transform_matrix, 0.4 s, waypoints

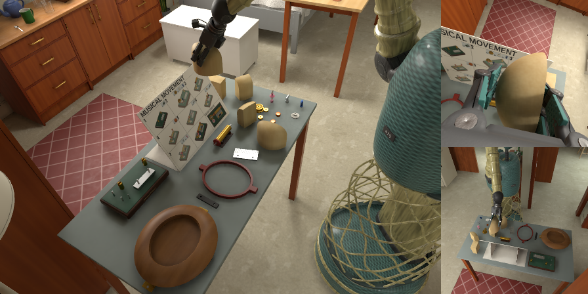R 733 -480 1182, 37 -35 -86, -68 -73 1, 54. Camera 841 638 1838, -9 -68 -72, -98 20 -7
matrix: 0.636 -0.680 0.366 0.733 -0.584 -0.734 -0.348 -0.480 0.505 0.008 -0.863 1.182; gripper: 0.054

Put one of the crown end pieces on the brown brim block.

matrix: 0.637 -0.678 0.368 0.793 -0.584 -0.735 -0.344 -0.342 0.504 0.004 -0.864 1.183; gripper: 0.042
